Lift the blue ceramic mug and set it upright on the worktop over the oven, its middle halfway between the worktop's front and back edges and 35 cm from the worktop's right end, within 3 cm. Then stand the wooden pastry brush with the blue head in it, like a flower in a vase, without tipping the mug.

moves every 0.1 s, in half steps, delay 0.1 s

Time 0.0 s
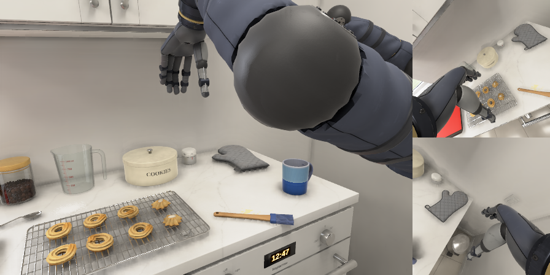C515 R585517496500600500452500588096t515488623i521606624m504606625r487607622l472604602e668506474 L490512395500600500548500412096t515512623i521394624m504394625r487393622l472396602e516501304

hold
L509504505500502500500
L520508514500506500500
L539518528500510500500
L561528543500516500500
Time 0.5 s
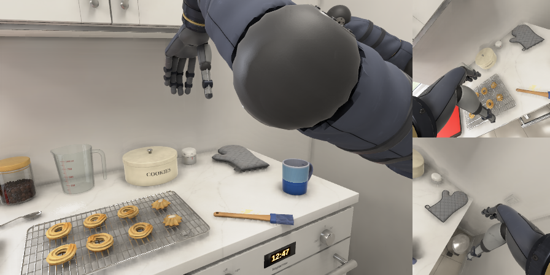C515 R585517496500600500452500588096t515488623i521606624m504606625r487607622l472604602e668506474 L493513397500600500545500411096t515512623i521394624m504394625r487393622l472396602e516501305

L575534554500520500500
L582538558500522500500
L584540559500522500500
L584542559501522498500
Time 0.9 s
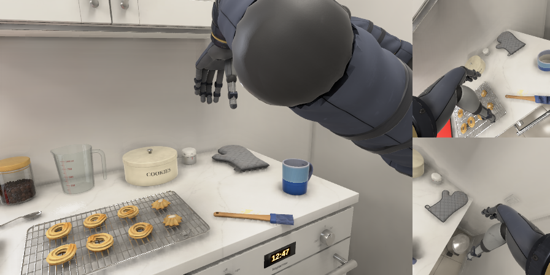C515 R585517496500600500452500588096t515488623i521606624m504606625r487607622l472604602e668506474 L509521408500600499531499405096t515512623i521394624m504394625r487393622l472396602e516497308

L582542558501522498500
L582544558503524499500
L581544560503524499500
L582546558501522498500
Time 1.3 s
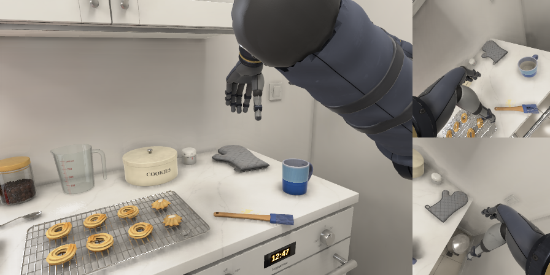C515 R585517496500600500452500588096t515488623i521606624m504606625r487607622l472604602e668506474 L527530421499600500515500401096t515512623i521394624m504394625r487393622l472396602e517489317

L582548558501522498500
L582550558503522499500
L578550558503522499500
L579554556501524498500
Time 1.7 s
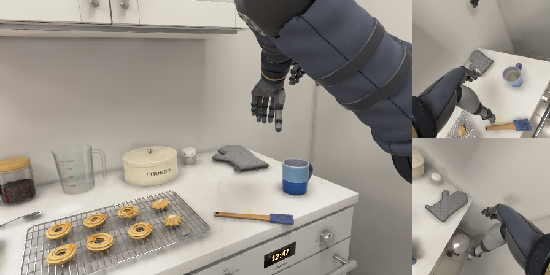C515 R585517496500600500452500588096t515488623i521606624m504606625r487607622l472604602e668506474 L547542435500600500496500400096t515512623i521394624m504394625r487393622l472396602e519478336

L575558554501524498500e495506595
L573562553500522500500e481532598
L562566548503520499500e478546589
L549570538503520499500e478552576
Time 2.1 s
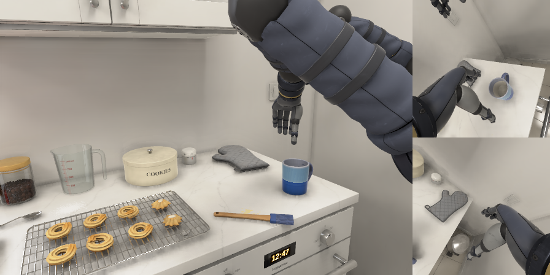C515 R585517496500600500452500588096t515488623i521606624m504606625r487607622l472604602e668506474 L561554445499600499481499402096t515512623i521394624m504394625r487393622l472396602e518480352

L532556524503516499500e483544553
L514534511e489526526
L503516502501502498500
hold
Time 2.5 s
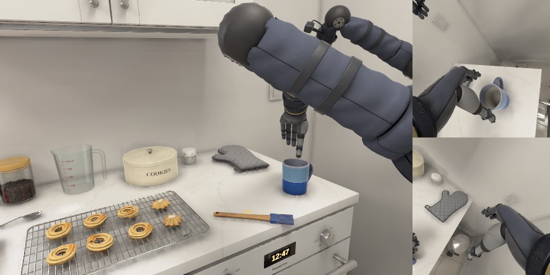C515 R585517496500600500452500588096t515488623i521606624m504606625r487607622l472604602e668506474 L567564449500600500472500404096t515512623i521394624m504394625r487393622l472396602e515489364

hold
hold
L500510500
L498522499
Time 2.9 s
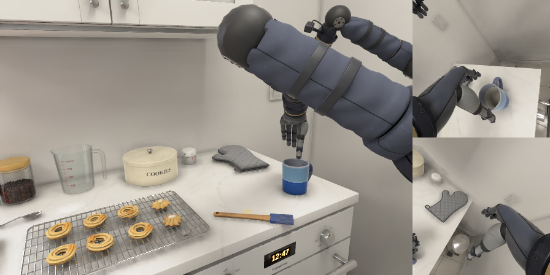C515 R585517496500600500452500588096t515488623i521606624m504606625r487607622l472604602e668506474 L567564449500600500472500404096t515512623i521394624m504394625r487393622l472396602e515489364

L498542499
L500556500t500496501i500504501m500504500r500504500l500503502
L501558498m500505500r500505500
L501548498t500496501i500506501m500505500r500505500l500503502
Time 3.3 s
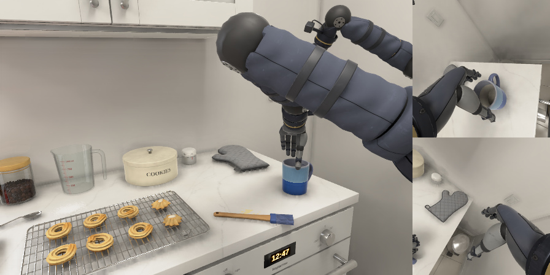C515 R585517496500600500452500588096t515488623i521606624m504606625r487607622l472604602e668506474 L566576449500600500472500404096t515509624i521398625m504397625r488397622l472398604e514493369

L500532500t500494500i500506500m500505500r500505500l500504502
L500518500t500494500i500505500m500505500r500505500
Lt500495500i500504500m500505500r500505500l500503501
Lt500495500i500505500m500505500r500505500
